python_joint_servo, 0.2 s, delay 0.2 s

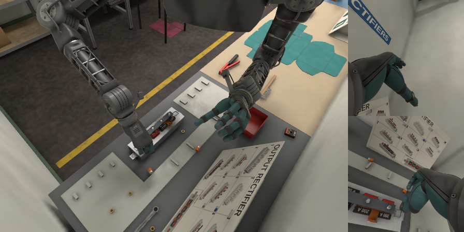R joints 49 52 -87 110 49 -36 11, 424 -112 88, -1 -1 -100, 56 83 -2, 12, tips 17 28 106, 17 66 107, 6 43 74, -10 40 66. L joints -25 3 -15 134 35 0 4, 460 93 395, 77 -61 -15, -50 -44 -75, 96, tips 15 12 123, 21 -106 124, 4 -106 125, -13 -107 122. Torso joints 487. Base. Camera 745 87 805, -56 -16 -81, -30 95 3
right.servo_j([0.852, 0.913, -1.517, 1.922, 0.850, -0.632, 0.191])
right.gripper.move(0.012)
right.move_thumb(0.017, 0.028, 0.106)
right.move_index(0.017, 0.066, 0.107)
right.move_middle(0.006, 0.043, 0.074)
right.move_ring(-0.010, 0.040, 0.066)
left.servo_j([-0.432, 0.053, -0.259, 2.340, 0.617, -0.006, 0.077])
left.gripper.move(0.096)
left.move_thumb(0.015, 0.012, 0.123)
left.move_index(0.021, -0.106, 0.124)
left.move_middle(0.004, -0.106, 0.125)
left.move_ring(-0.013, -0.107, 0.122)
torso.move(0.487)
base.move(0.000, 0.000, 0.000)

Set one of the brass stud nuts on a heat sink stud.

right.servo_j([0.897, 0.723, -1.461, 1.559, 0.915, -0.601, 0.220])
right.gripper.move(0.013)
right.move_thumb(0.017, 0.027, 0.107)
right.move_index(0.017, 0.067, 0.108)
right.move_middle(0.006, 0.043, 0.075)
right.move_ring(-0.010, 0.040, 0.067)
left.servo_j([-0.431, 0.052, -0.258, 2.342, 0.617, -0.009, 0.077])
